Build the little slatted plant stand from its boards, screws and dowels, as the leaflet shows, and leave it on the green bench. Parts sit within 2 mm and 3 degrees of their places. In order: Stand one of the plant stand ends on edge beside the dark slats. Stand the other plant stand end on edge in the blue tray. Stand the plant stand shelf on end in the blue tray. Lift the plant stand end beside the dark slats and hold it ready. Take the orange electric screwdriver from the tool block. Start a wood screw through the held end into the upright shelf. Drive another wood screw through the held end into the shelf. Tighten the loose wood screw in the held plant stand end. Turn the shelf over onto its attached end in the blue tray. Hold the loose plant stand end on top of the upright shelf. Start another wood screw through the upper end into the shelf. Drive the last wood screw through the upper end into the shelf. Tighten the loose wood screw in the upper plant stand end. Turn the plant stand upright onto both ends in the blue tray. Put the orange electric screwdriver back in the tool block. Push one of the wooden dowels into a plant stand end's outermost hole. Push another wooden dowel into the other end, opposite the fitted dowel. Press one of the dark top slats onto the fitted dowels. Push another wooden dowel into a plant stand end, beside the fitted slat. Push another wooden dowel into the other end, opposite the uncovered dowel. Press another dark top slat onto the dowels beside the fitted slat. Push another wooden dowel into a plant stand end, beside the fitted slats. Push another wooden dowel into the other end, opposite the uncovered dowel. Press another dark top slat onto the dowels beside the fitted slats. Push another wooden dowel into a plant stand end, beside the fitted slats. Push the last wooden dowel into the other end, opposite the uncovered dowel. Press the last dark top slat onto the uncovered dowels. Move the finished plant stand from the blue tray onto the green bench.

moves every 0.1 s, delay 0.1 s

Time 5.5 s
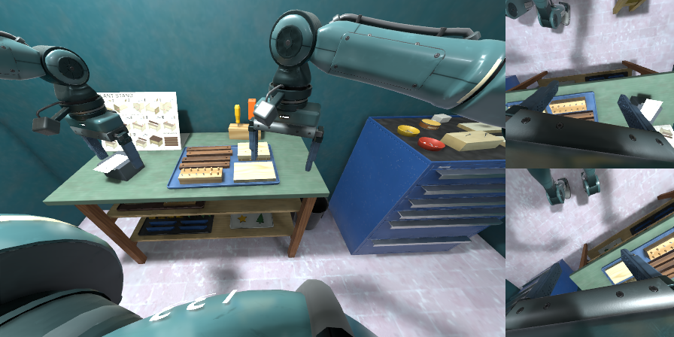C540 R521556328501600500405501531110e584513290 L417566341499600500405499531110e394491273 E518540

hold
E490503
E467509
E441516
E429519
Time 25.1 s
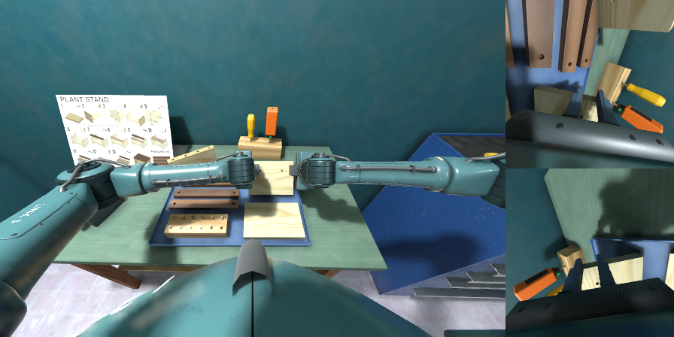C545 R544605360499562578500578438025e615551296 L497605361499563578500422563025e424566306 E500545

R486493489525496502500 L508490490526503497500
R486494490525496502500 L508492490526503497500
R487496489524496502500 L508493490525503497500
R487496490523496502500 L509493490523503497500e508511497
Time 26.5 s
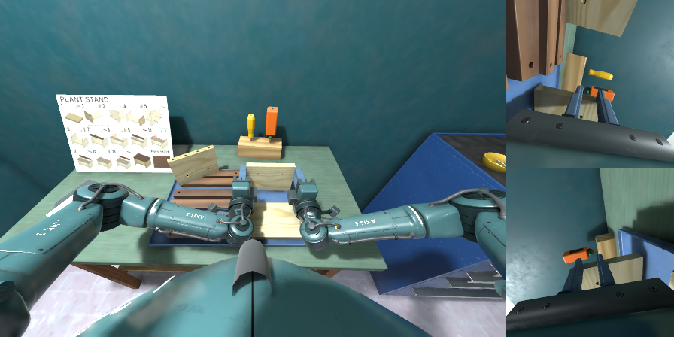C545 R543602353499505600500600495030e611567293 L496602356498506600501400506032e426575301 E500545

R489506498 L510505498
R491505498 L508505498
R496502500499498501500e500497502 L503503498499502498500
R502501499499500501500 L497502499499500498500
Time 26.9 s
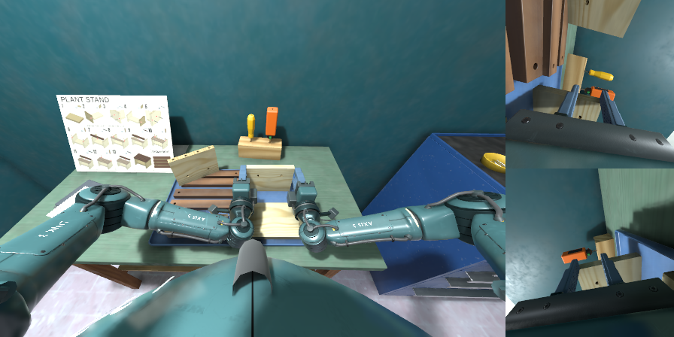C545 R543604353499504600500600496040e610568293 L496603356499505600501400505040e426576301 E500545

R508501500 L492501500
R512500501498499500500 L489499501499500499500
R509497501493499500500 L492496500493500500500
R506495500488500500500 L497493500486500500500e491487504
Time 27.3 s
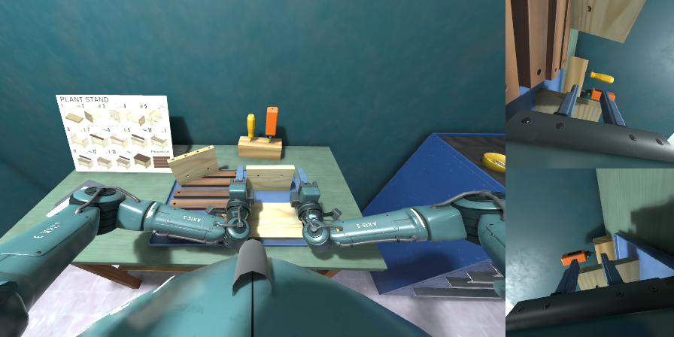C545 R546604353499508600500600492040e614565291 L492604355499507600500400507040e422575300 E500545

R507493499480500500500 L499490500478500500500e491481507
R509492498473500500500 L500487499471500500500e491477508
R510491496470500501500 L500484497467500500500e494475509
R511491493469499503500 L501484495466501501500e498475510
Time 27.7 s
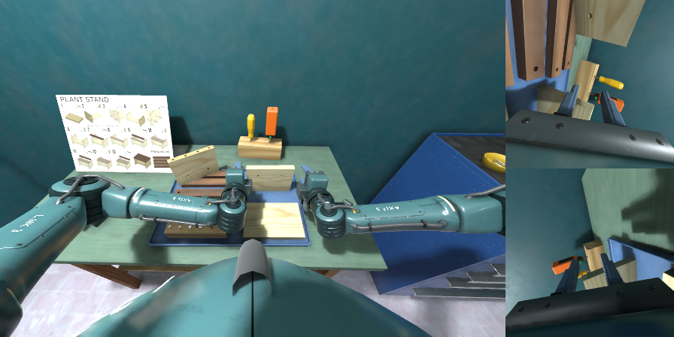C545 R550601353499540592500592460040e621553289 L492599355498543590499410543040e419566304 E500545

R511493491468499505500 L503487494465501501500e505477511
R511494490467500506500 L508489494464500500500
R511495489467500507500 L521493496465500500500
R511494487467500507500 L535498498465500501500
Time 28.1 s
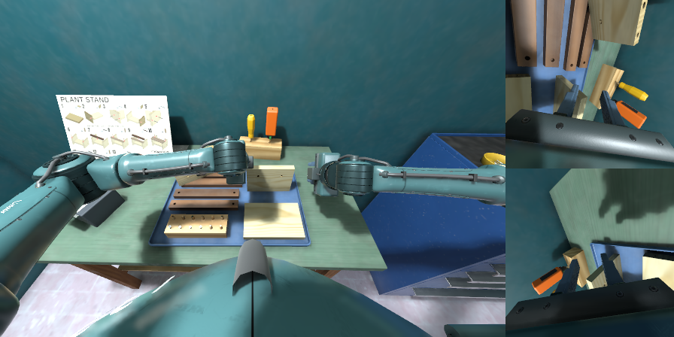C545 R554598350495574568496567426040e625542286 L494593353499578562499438578040e422559307 E500545

R512492486467500507500 L543501499466500501500
R512491486467500507500 L543502499469500500500
R510491487468500507500 L535503499476500500500
R509491488471500506500 L524503500483500500500
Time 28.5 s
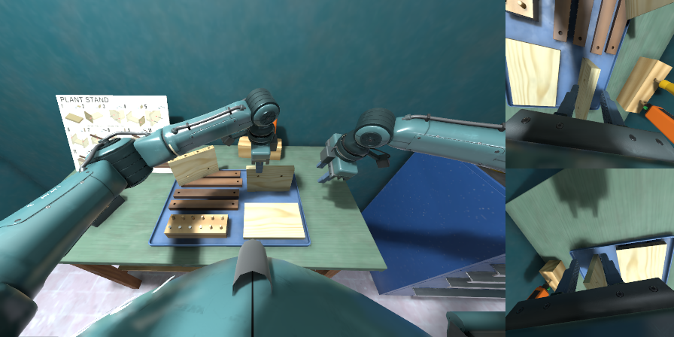C545 R559595344486596525491524403040e626535285 L511593353499599516498484599040e445554314 E500545

R506491490478499505500 L513502501491500499500
R504494492485499504500e495497506
R502497496492500502500
R501499499
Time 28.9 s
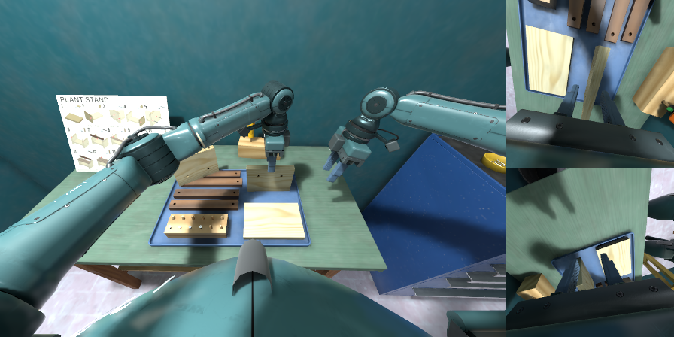C545 R562591340478597491491489401040e624534288 L518593353500600499499501600040e456552314 E500545

hold
hold
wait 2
L500507503
L501515505
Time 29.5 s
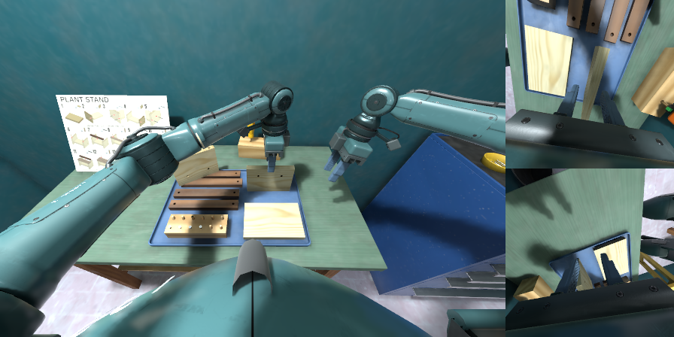C545 R563591339478597489491487401040e624533289 L518593353500600500498500600040e456553314 E500545

L501521504
L501523502
L500520501
L500515500
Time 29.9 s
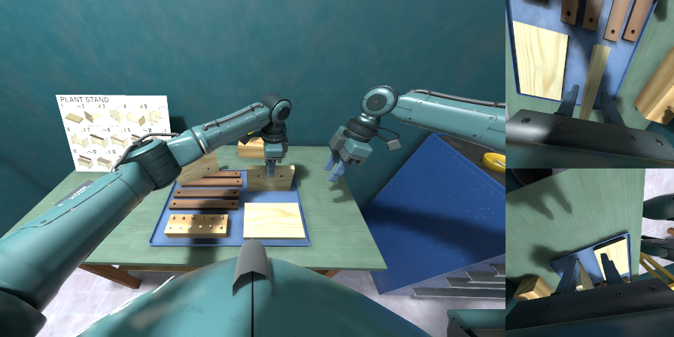C545 R563591339478597489491487401040e624533289 L518601355500600500499500600040e457556313 E500545

L500508500
hold
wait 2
L500500500500500500460
hold
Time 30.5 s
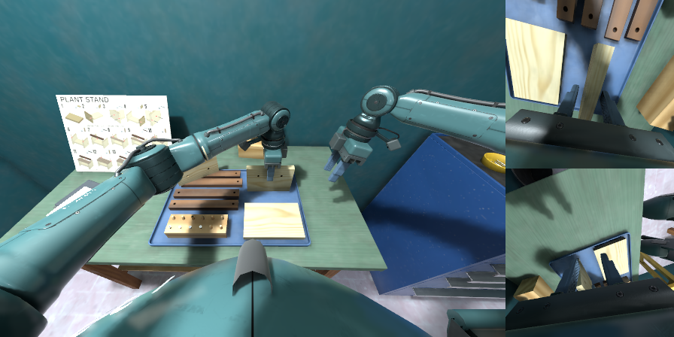C545 R563591339478597489491487401040e624533289 L518605355500600500499500600040e457558313 E500545

hold
hold
hold
hold
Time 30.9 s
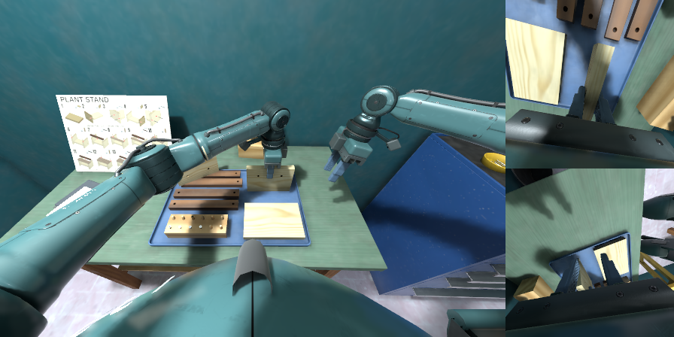C545 R563591339478597489491487401040e624533289 L518605355500600500499500600018e457558313 E500545

hold
hold
R497499499497502504500 L500489499
R493498499494505509500 L499477497499499499500
R490497499491509515500 L495468491494494490500
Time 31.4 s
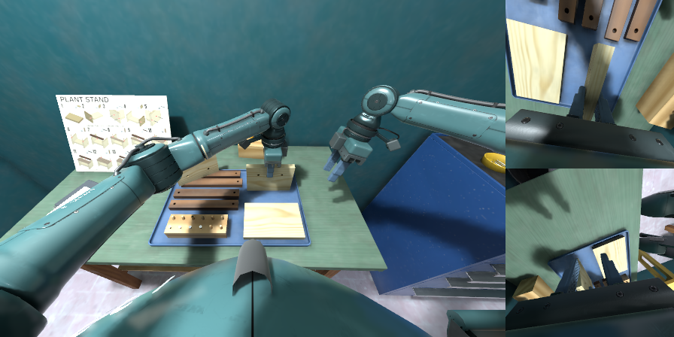C545 R561590339471595486488482402040e624534289 L518601354501600500498500600018e456556313 E500545

R486495499489511519500 L491466485488489481500e465504501
R483493499487513522500 L490470482484485474500
R483492499486514524500 L493476482482483470500
R483491499486515525500e505514492 L496483485481482469500
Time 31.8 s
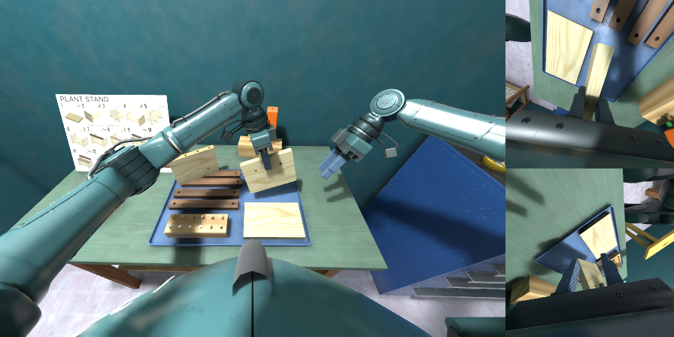C545 R555588339444580478480462410040e625538287 L515589348532594486484520597018e444559312 E500545

R483491500485515526500e505515491 L498488489481482469500
R484491501485514526500e504515492 L498490492481482468500
R485491501485514525500e504520490 L497490493482482468500
R485489501486514525500e503529487 L496489493482482469500
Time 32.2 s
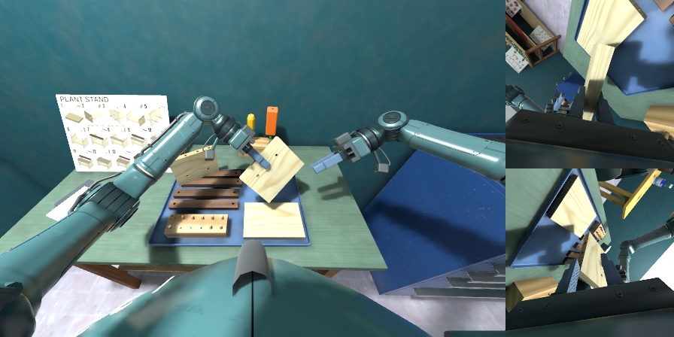C545 R548584339414547479482435426040e627545284 L514584343576562479477555580018e430576302 E500545

R486490502486514525500e502534484 L496490494482482469500
R489492502487513522500e500532485 L495491495483483471500
R491493502489511518500e499528485 L494492496485485474500
R493494501492508514500e498522488 L495493497489489480500
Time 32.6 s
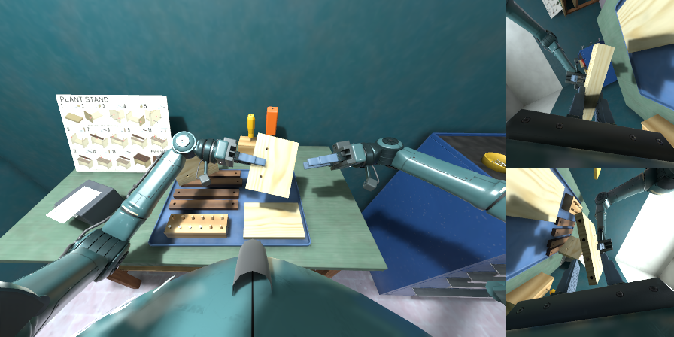C545 R542579340401509494496416446040e628561276 L512579340599513495492583556018e425597280 E500545

R496496501495505510500e498516492 L497496498493493487500
R498498501498503505500e499508496 L498498499496497493500
L499499500
R500500500500500500500
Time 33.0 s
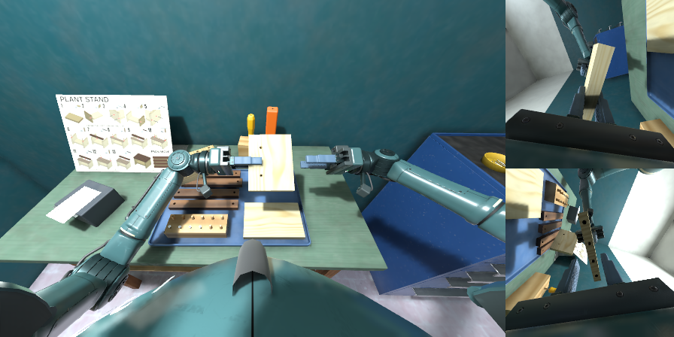C545 R541578340400500499501413450040e627565274 L511578340600500501500587550018e426601274 E500545

R500500500
hold
hold
R489498499499500500500e496506502
R477497499498500499500e492512504
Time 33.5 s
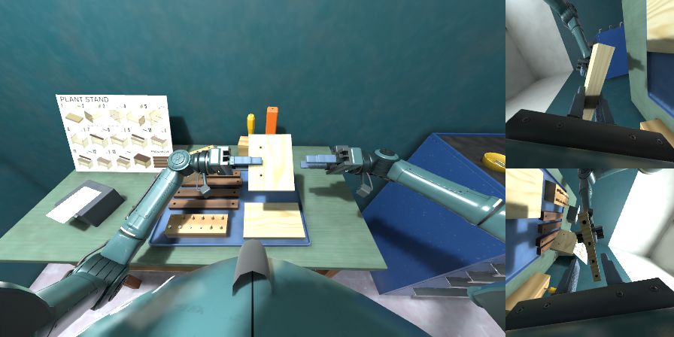C545 R539578340400500499501413451040e626566274 L511578340600500501499587550018e426601274 E500545

R470498499e489515506
R469499499e486518507
R473500499e486517506
R479500499e488514505
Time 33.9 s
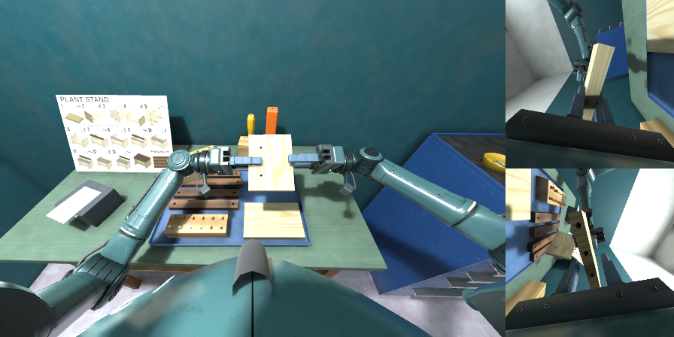C545 R526577339400501499500413452040e621573277 L511578340600500501499587550018e426601274 E500545

R489500499e493508503
R497500500
hold
R500500500
R500500500500499500460
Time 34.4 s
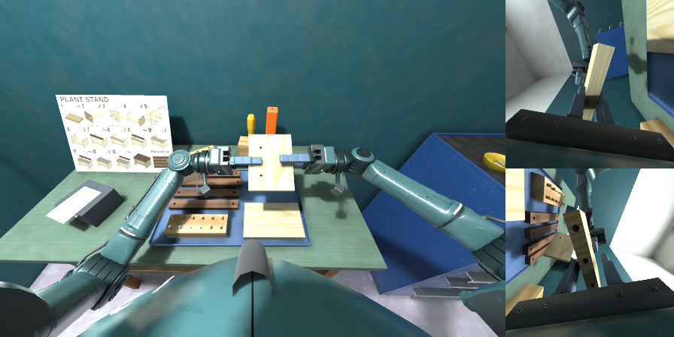C545 R523577339400501499500413451040e619575277 L511578340600500501499587550018e426601274 E500545

hold
hold
hold
hold
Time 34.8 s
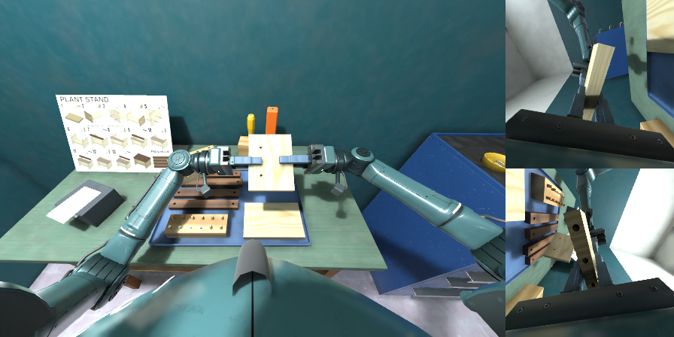C545 R523578339400501498500413451018e619575278 L511578339600500501499587550018e426601274 E500545

hold
hold
hold
L500500500500500500512
hold
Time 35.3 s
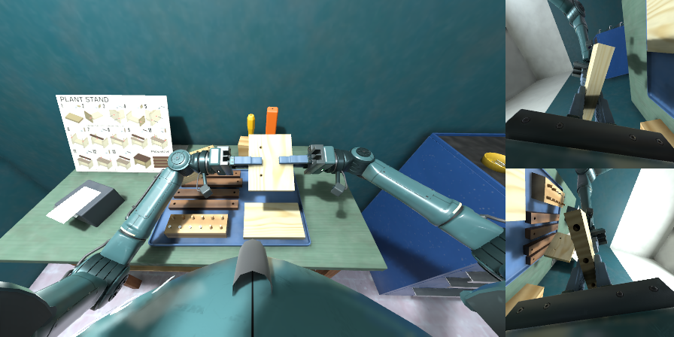C545 R523578339400501498500413451017e619575278 L511578340600500501499587550018e426601274 E500545

hold
hold
hold
hold
R512499500e503502494 L496500500
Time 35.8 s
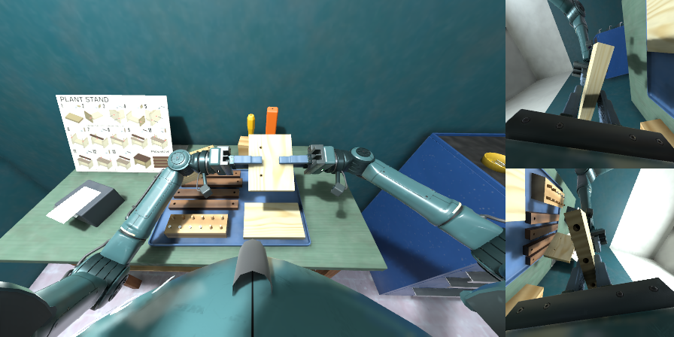C545 R523577339400501498500413451017e619575278 L511578340600500501499587550030e426601274 E500545

R523499500500500499500e505502490 L491500500
R527501502503497494500 L489501499
R522503505507493488500 L489502498
R507505508512488480500 L491505497503503504500
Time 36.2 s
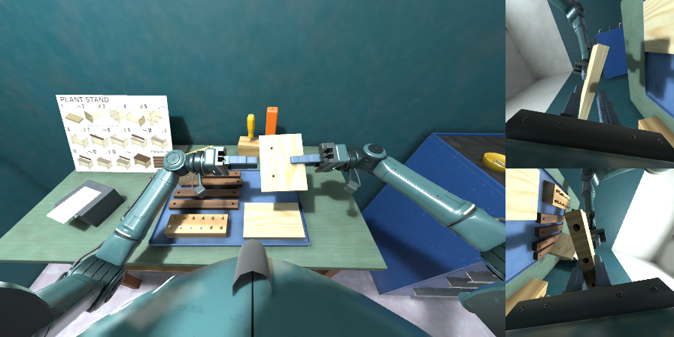C545 R533578340401511493495415447017e621573277 L507579339600500501499587550030e423601273 E500545

R493507509516484473500 L494508494506506510500
R487508511518482470500 L495514490510510517500
R487508512518482470500 L494519485513513523500
R489509513518483470500 L493523483515515527500
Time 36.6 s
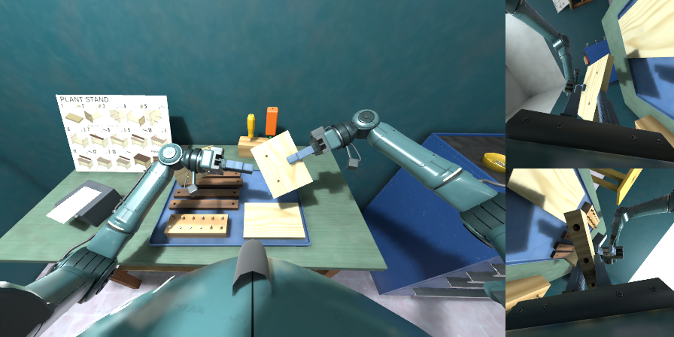C545 R530582345419555477480439424017e612563294 L504584335596525489487577562030e418595278 E500545

R490511514518483470500e471470534 L491525483517516528500
R489514517518483470500e467472531 L490525485517517529500
R488517521518483470500e461474529 L490524487516517529500
R488521523518482470500 L490524489517517529500
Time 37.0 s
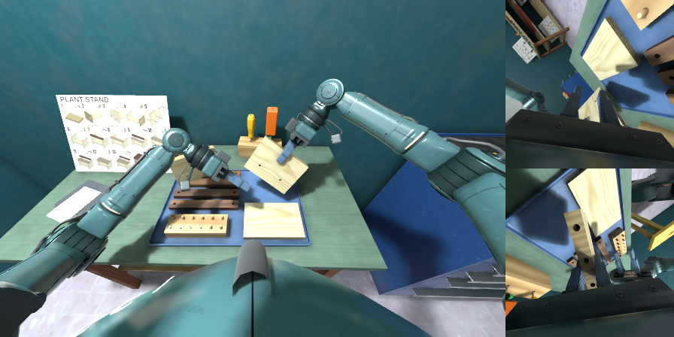C545 R526587351454586480481468407017e602553305 L501594329576562479477555581030e415588285 E500545

R489522523518483471500 L489524491517517529500
R491524519515486476500 L489524494517516529500
R494525515511489483500 L490523498517516529500
R497523508506494491500 L492521501515515527500
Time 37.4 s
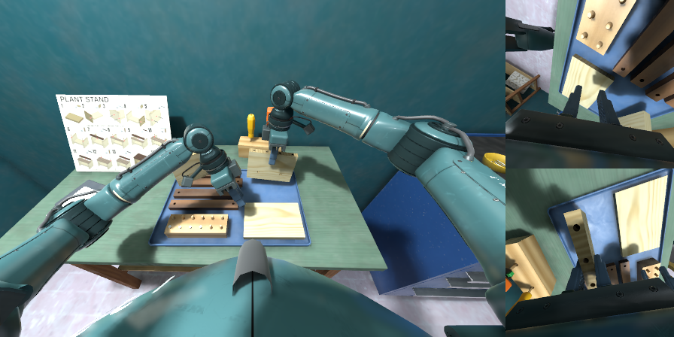C545 R522597361495600497497496400017e583546314 L496605326536592485482523596030e417580294 E500545

R498520502 L493517502513513523500e514483518
R499516499 L495512501510510518500e509482515
R500512499 L496508501507507512500e506487510
R500507500 L498504501504504506500
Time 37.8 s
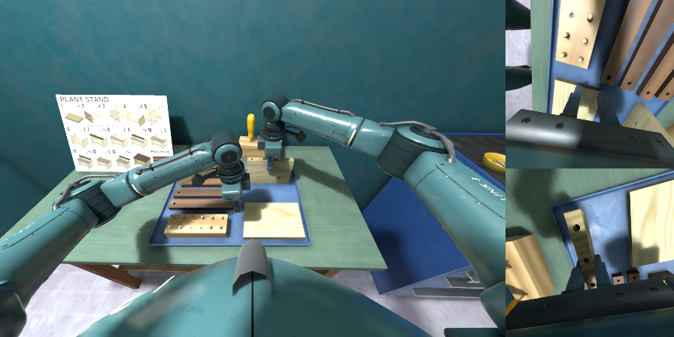C545 R521605362500600500500500400017e579548315 L493611326503600498496502600030e422572302 E500545

hold
hold
hold
R500502500500500502530
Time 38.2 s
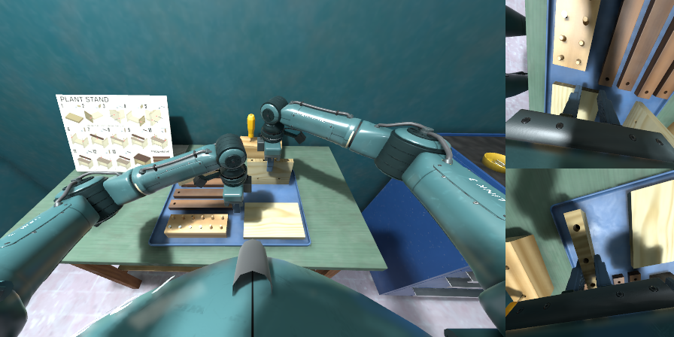C545 R521606362501600500500500400017e578549315 L492612327499600500499500600030e423571303 E500545

hold
hold
hold
R500499499500500500500
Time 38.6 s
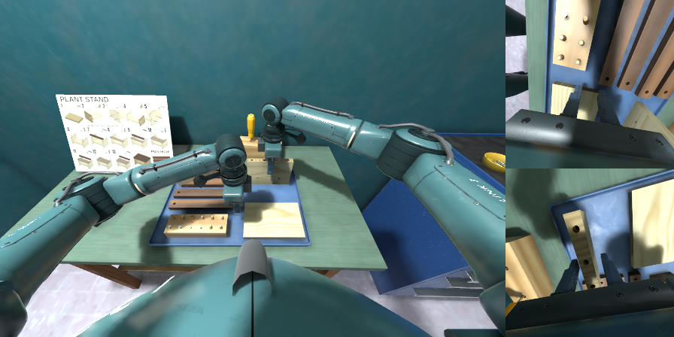C545 R521606362500600500500500400045e579549315 L492612326499600500498500600030e423571303 E500545

hold
R500500500
hold
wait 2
R500489500
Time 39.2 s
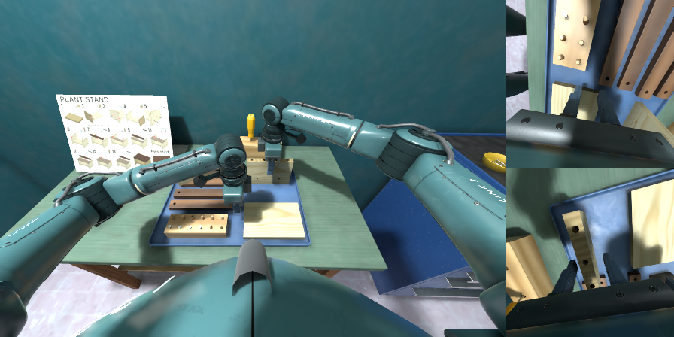C545 R521606362500600500500500400047e579549315 L492612326499600500498500600030e423571303 E500545

R500477500
R500463500
R502458497e503477502
R513470482
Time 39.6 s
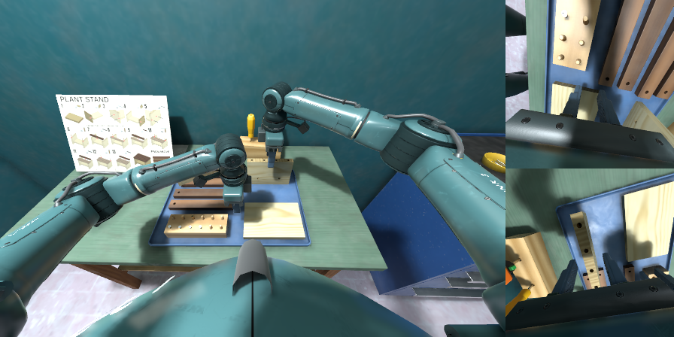C545 R521594362500600500500500400047e579545315 L492612326499600500498500600030e423571303 E500545

R526488465
R533500457
R534505455
R534507453
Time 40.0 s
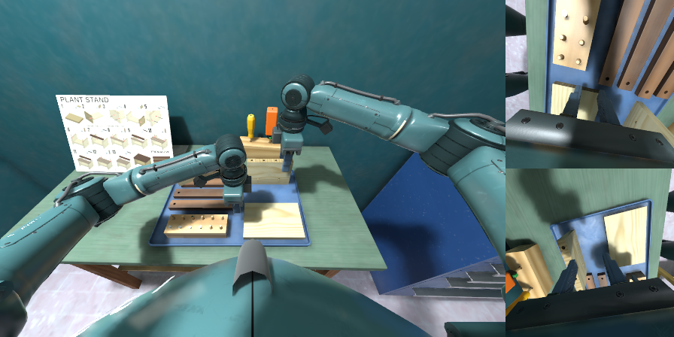C545 R534590345500600501500501400047e599543308 L492612326500600500498500600030e423571303 E500545

R534509454e543503472
R532517457
R527525462
R517535476
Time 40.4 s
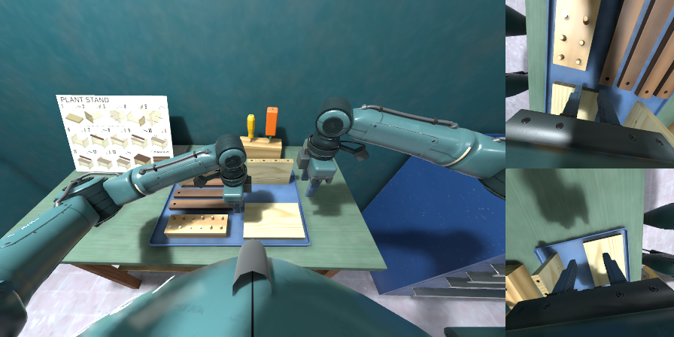C545 R546595328500600501500501400047e613545299 L492612327500600500498500600030e423571303 E500545

R507540490
R502534498
R501523500
R500511500
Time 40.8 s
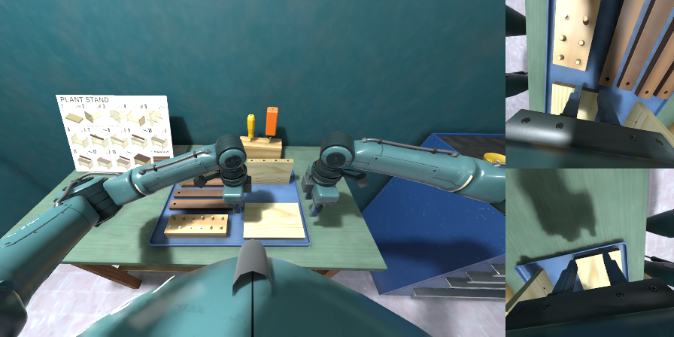C545 R550611324500600500500500400047e618552293 L492612326499600500498500600030e423571303 E500545

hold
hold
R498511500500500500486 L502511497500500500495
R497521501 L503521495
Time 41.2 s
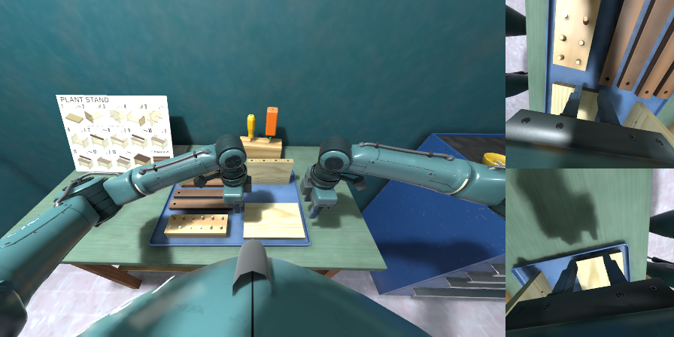C545 R550612324500600500500500400047e618552293 L492613326500600500498500600030e423571303 E500545

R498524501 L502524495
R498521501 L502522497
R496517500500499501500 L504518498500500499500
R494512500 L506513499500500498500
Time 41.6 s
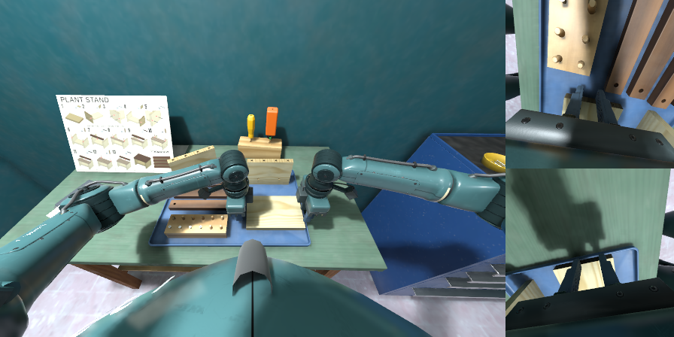C545 R548622324500600500500500400033e616557293 L493623324499600500499500600025e424575301 E500545

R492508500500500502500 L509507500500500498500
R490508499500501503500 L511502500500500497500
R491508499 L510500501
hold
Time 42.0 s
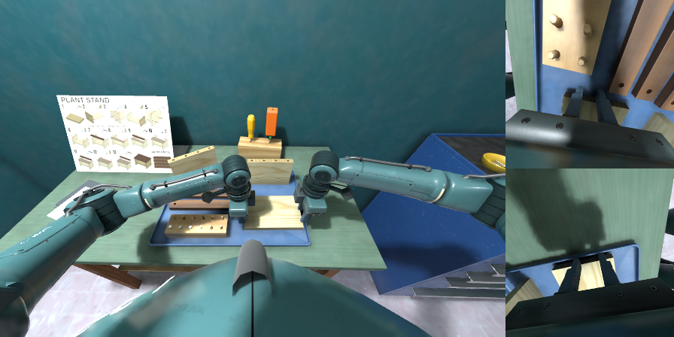C544 R546622325497600500500500400034e615558294 L496626325502600500498500600025e425577300 E500545

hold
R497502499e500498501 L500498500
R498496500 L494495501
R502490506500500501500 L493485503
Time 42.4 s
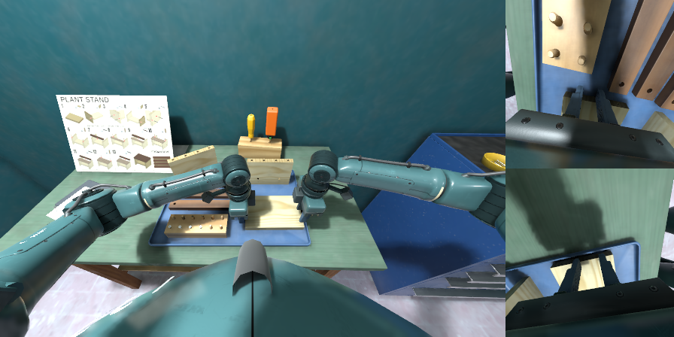C545 R545622324497600500500500400033e615557294 L495625324502600500499500600025e424577300 E500545

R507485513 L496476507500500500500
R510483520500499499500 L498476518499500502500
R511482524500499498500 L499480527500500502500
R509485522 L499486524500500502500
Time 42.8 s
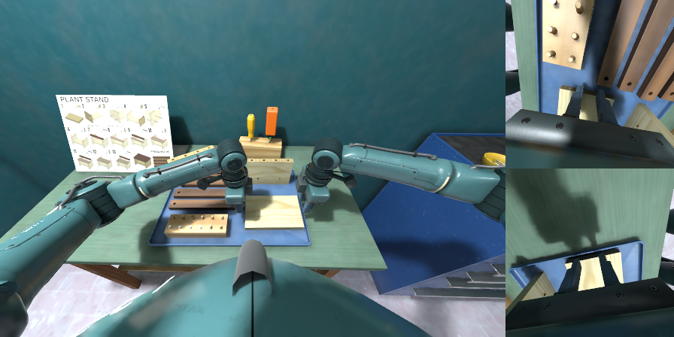C545 R548615331498600499501499400033e615554295 L493616330502600500498500600025e424573302 E500545

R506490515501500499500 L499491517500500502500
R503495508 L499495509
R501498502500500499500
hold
